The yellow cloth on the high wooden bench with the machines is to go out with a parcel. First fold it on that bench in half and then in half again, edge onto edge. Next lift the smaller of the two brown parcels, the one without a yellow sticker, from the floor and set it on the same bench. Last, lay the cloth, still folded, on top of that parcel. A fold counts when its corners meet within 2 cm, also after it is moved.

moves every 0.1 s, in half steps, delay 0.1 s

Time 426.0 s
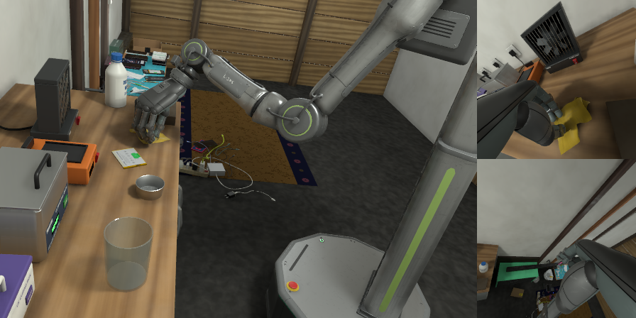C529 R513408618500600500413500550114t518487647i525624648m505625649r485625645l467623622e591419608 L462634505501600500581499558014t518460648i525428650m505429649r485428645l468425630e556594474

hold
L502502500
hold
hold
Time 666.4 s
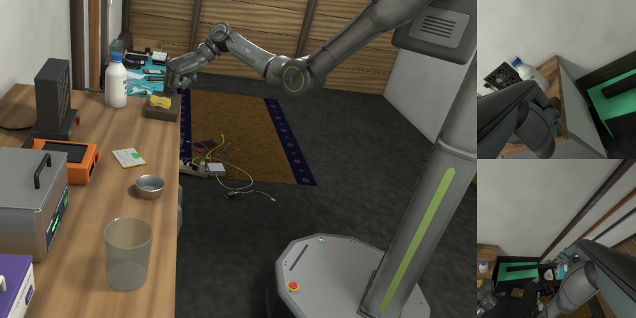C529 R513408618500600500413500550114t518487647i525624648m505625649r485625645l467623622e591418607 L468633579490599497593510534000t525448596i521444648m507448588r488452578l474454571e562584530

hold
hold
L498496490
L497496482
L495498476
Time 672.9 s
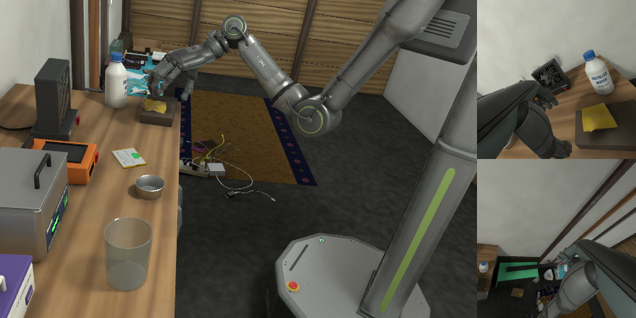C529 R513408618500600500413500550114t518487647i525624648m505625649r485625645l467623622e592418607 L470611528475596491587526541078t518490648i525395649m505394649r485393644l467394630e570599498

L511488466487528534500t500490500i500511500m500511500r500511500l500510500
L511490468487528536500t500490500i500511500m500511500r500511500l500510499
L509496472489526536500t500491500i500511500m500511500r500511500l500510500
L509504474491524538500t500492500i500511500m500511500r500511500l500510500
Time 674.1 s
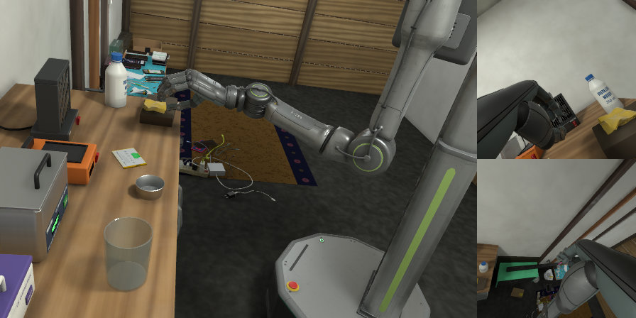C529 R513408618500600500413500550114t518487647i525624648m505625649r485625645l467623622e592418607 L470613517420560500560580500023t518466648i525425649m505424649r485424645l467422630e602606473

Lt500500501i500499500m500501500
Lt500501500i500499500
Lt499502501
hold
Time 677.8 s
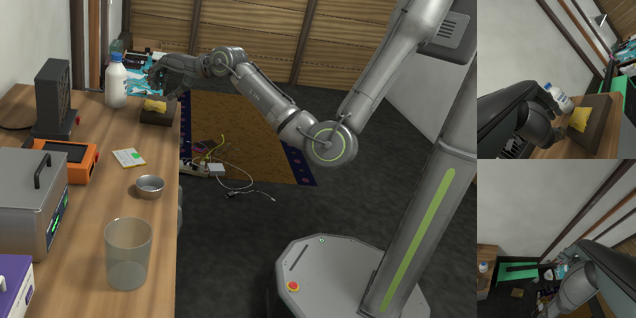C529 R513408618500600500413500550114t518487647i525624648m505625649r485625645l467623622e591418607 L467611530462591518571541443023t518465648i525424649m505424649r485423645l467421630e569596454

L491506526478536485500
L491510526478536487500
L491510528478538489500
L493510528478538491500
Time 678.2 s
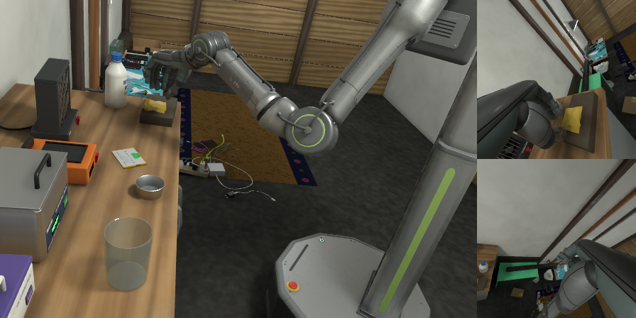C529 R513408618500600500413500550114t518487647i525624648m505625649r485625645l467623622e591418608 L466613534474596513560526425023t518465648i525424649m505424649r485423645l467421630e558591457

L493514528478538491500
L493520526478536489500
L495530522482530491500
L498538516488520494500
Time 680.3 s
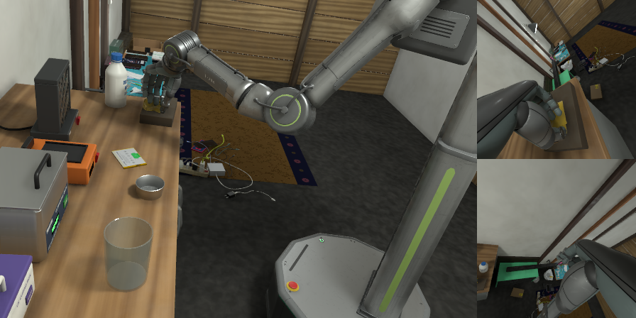C529 R513408618500600500413500550114t518487647i525624648m505625649r485625645l467623622e591418607 L464628541485599500535505406023t518465648i525424649m505424649r485423645l467421630e547588470

hold
hold
L502502500
Li500499501
Li501498501
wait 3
L504504500498500500500
Li500497500
hold
L502506500498500500500
Li500497501
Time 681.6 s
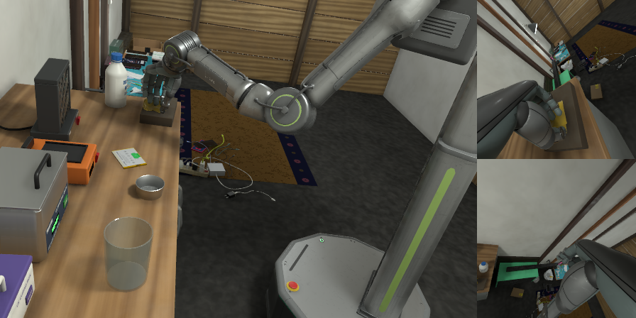C529 R513408618500600500413500550114t518487647i525624648m505625649r485625645l467623622e591418607 L464628541485599500535505406023t518465648i525424649m505424649r485423645l467421630e547588470

L502504500
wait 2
Lt501498500i500500501m500502500r500502500l500503500
Lt500495500i500503500m500505500r500505500l500506500
Li500504500
Lt500496500i500505500m500504500r500504500
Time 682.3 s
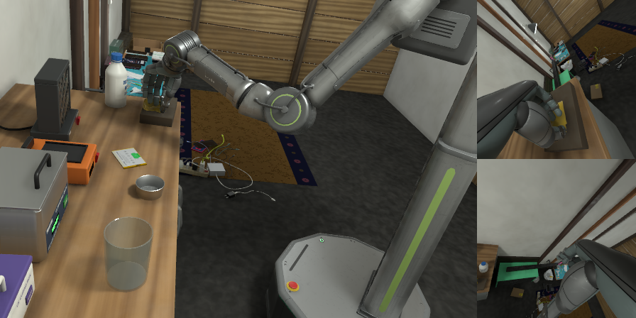C529 R513408618500600500413500550114t518487647i525624648m505625649r485625645l467623622e591418607 L464628541485599500534505406017t518462648i525426649m505427649r485426645l467425630e547588471

Lt501491497i500505499m500502499r500505500l501504500
Lt503477492i499513496m500506498r500505500l501504500
Lt503470487i499515494m500508496r500504500l500504500
L504504498t502480492i500511496m500506498
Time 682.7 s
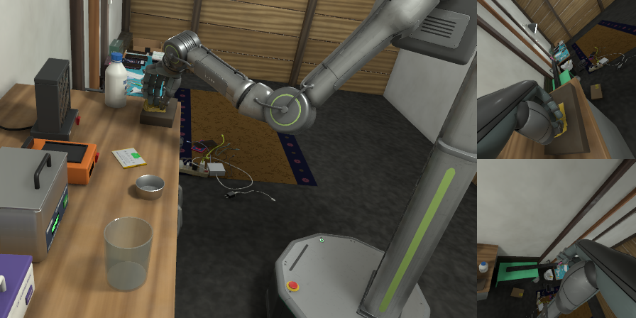C529 R513408618500600500413500550114t518487647i525624648m505625649r485625645l467623622e591418607 L464628541485599499534505406000t519449645i524433648m505433648r485432645l467430630e547588471

Lt502486494i500509497m500502499r500502500
L502502500t501490496i500508498m500500501l500501500
L504498500t500493498i500507498m500499501r500502500l500502500
L504492500t500497499i500504499m500499501
L504484498t500500501i500503499m500498501
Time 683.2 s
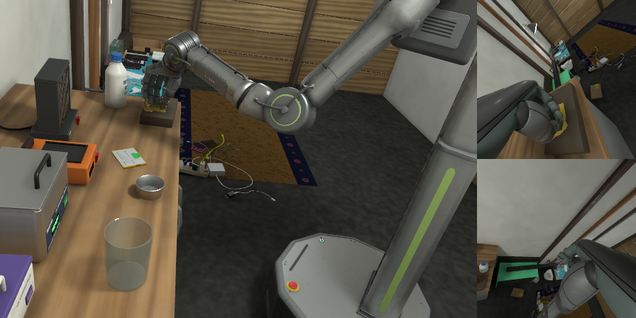C529 R513408618500600500413500550114t518487647i525624648m505625649r485625645l467623622e591418607 L464628541485599499535505406000t519448645i525432648m505435647r485435645l467432630e547588471

L502476500t500503501i500502500r500501500
L502468500t499504501i500501500m500498501
L502468500t500504501l500501500
L502472500t500503501i500499501
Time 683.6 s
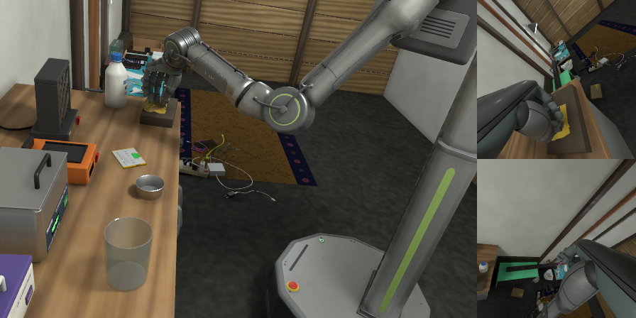C529 R513408618500600500413500550114t518487647i525624648m505625649r485625645l467623622e591418607 L464625541485599499535504406000t519451646i525434648m505433648r485436645l467433630e546587470

Lt500506502i500497501m500497501r500493500l500494500
hold
Lr500495500
hold
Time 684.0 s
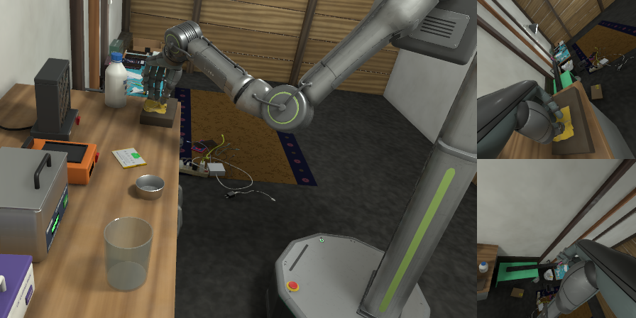C529 R513408618500600500413500550114t518487647i525624648m505625649r485625645l467623622e591418607 L464622541485599499535504406008t518457648i525431649m505431649r485431645l467429630e545587470

hold
L504502496492500498500
L502508492486500496500
L502514490484500494500
L502518490488500496500
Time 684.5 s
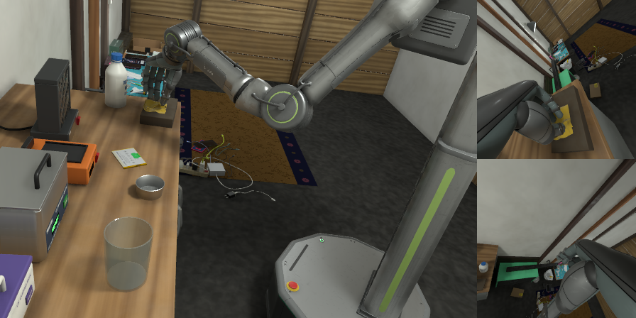C529 R513408618500600500413500550114t518487647i525624648m505625649r485625645l467623622e591418607 L464622540486599496535501406010t518458648i525431649m505430649r485430645l467428630e545586471

L504518490
L504518490
hold
L504504496
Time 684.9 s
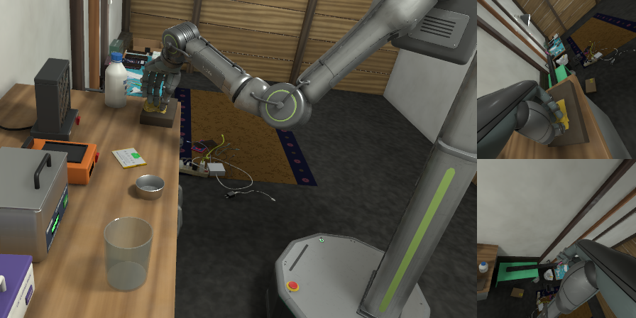C529 R513408618500600500413500550114t518487647i525624648m505625649r485625645l467623622e591418607 L464626538488599490535495406010t518458648i525431649m505430649r485430645l467428630e545586472

hold
hold
hold
L502488502
L500478504
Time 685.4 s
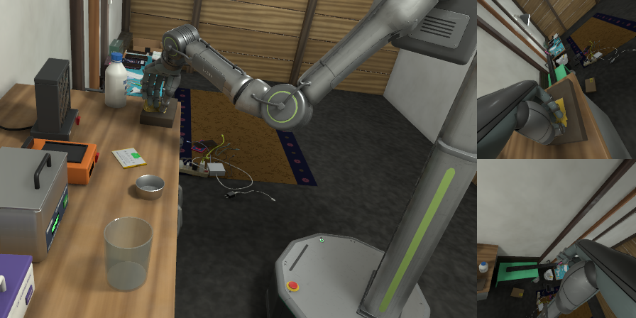C529 R513408618500600500413500550114t518487647i525624648m505625649r485625645l467623622e591418607 L464627537488599491535495406010t518458648i525430649m505430649r485430645l467428630e545587472

L498470508504500502500
L494470512508500502500
L492474514512500504500
L490478514514500504500
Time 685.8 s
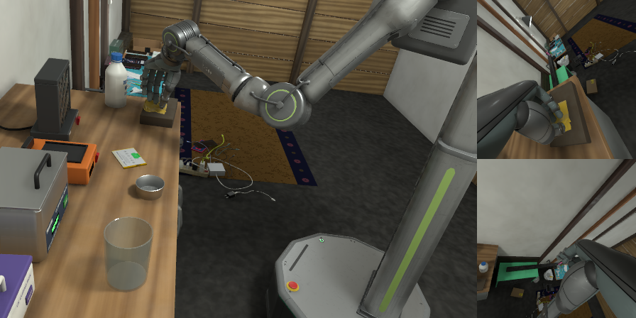C529 R513408618500600500413500550114t518487647i525624648m505625649r485625645l467623622e591418607 L463623538488599492535497406010t518458648i525430649m505430649r485430645l467428630e544586471

L494486510
hold
hold
hold
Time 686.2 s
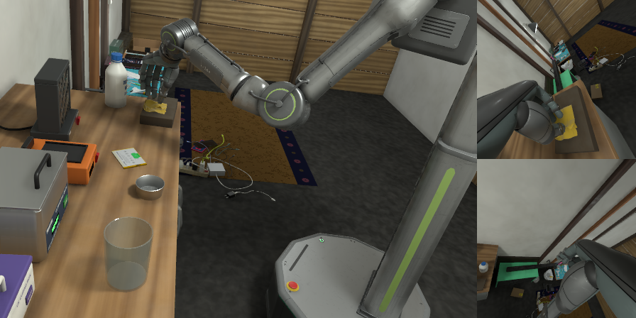C529 R513408618500600500413500550114t518487647i525624648m505625649r485625645l467623622e591418607 L462621540486599498535503406010t518458648i525430649m505430649r485430645l467428630e543585470

L492494484
L481492465
L470490445502500502500
L466490437
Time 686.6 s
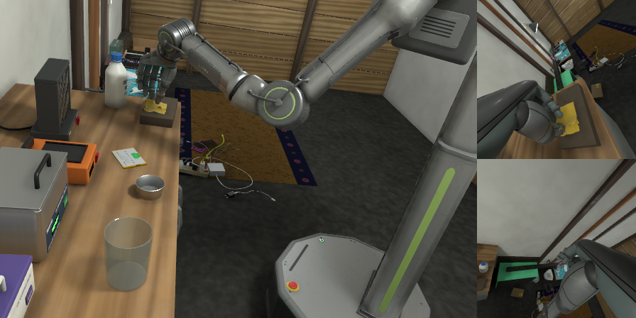C529 R513408618500600500413500550114t518487647i525624648m505625649r485625645l467623622e591418607 L459620537486599498535503406010t518458648i525430649m505430649r485430645l467428630e542584468

L464490431
L462488433
L466488439
L471488449
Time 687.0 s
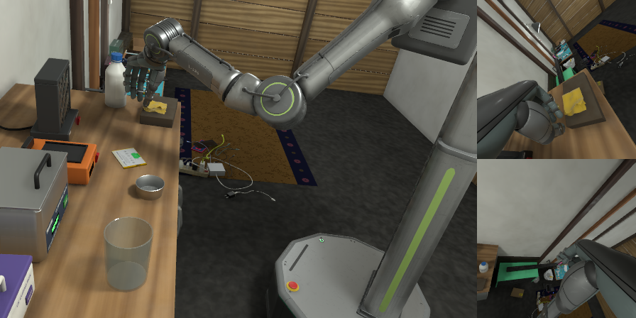C529 R513408618500600500413500550114t518487647i525624648m505625649r485625645l467623622e591418607 L453619526485599499534505406010t518458648i525430649m505430649r485430645l467428630e539579460

L483492467
hold
hold
hold
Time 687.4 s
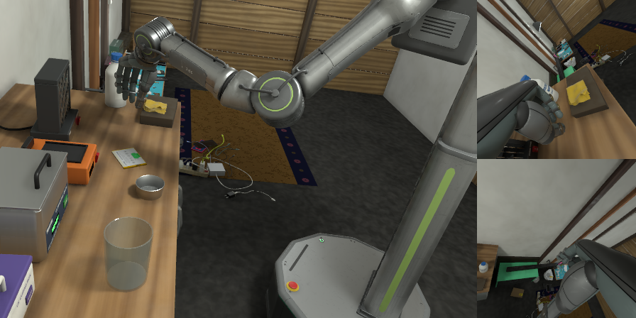C529 R513408618500600500413500550114t518487647i525624648m505625649r485625645l467623622e591418608 L449618520485599500534505406010t518458648i525430649m505430649r485430645l467428630e536576455

L514476494t500501500i500499500m500499500r500499500l501499500
L526456489500498500500t500505500i500495500m500496500r500495500l501495500
L539438481500496498500t500508500i500492500m500492500r500492500l500492500
L547436479500492496500t500510500i500490500m500490500r500490500l500490500
L555442478502486492500t500511500i500489500m500489500r500489500l500489500
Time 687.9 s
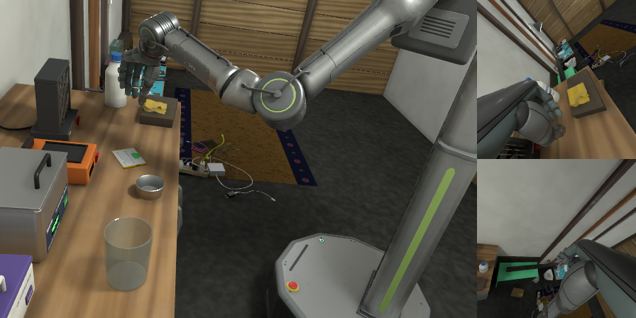C529 R513408618500600500413500550114t518487647i525624648m505625649r485625645l467623622e591418608 L452613519485599499535505407018t518462648i525426649m505426649r485425645l467423630e537575451

L561446478502480490500t500511500i500489500m500489500r500489500l500489500
L567454476502476486500t500512500i500489500m500489500r500489500l500489500
L567458476502474484500t500512500i500489500m500489500r500490500l500490500
L565464478502474484500t500511500i500489500m500489500r500490500l500490500
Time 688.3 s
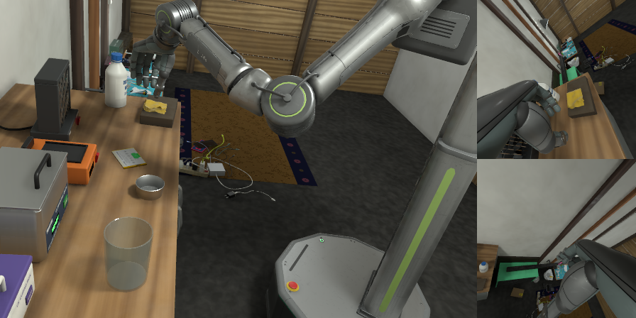C529 R513408618500600500413500550114t518487647i525624648m505625649r485625645l467623622e591418608 L462603515490600499545504411046t518476648i525412649m505412649r485411645l467409630e541574442

L559468480502478486500t500511500i500489500m500489500r500489500l501493500
L540478487500484490500t500511500i500489500m500490500r500489500l500489499
L522488493t500511500i500490500m500490500r500489500l500489498
Lt500511500i500490500m500489500r500489500l500489497
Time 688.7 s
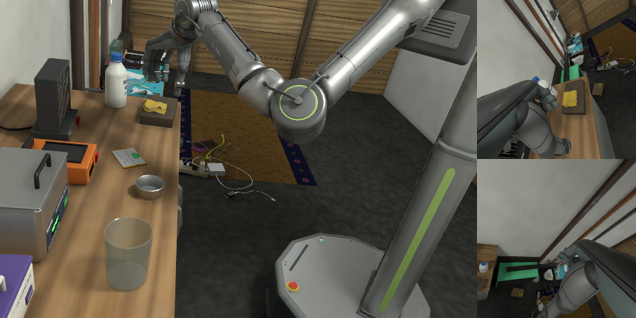C529 R513408618500600500413500550114t518487647i525624648m505625649r485625645l467623622e591418608 L472598511498600500557501418074t518490648i525398649m505398649r485397645l467396630e544572434

L504498502500500498500t500511500i500490500m500489500r500489500l500492496
Lt500511500i500489500m500489500r500489500l500492496
Lt500511499i500491500m500489500r500490500l499491496
Lt500508498i500493499m500491499r500492500l500495498
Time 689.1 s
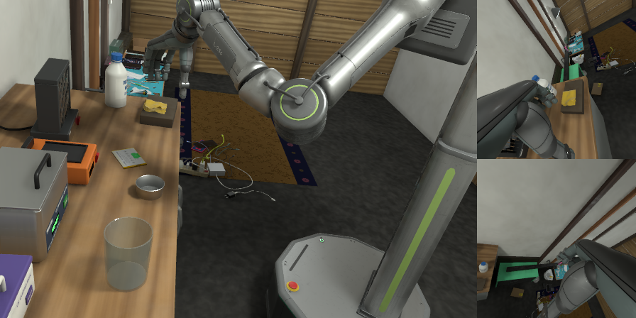C529 R513408618500600500413500550114t518487647i525624648m505625649r485625645l467623622e591418608 L473598511500600500558500419103t518505648i525384649m505384649r485383645l467384625e544572434

Li500496499m500495500l500497498
hold
Lt500501500
hold
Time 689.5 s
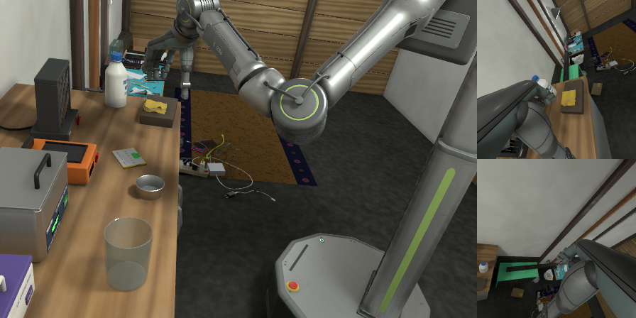C529 R513408618500600500413500550114t518487647i525624648m505625649r485625645l467623622e591418608 L473598511500600500558500418114t518513647i526376648m505375649r485375645l467380624e544572434

Ll499496498
hold
hold
hold
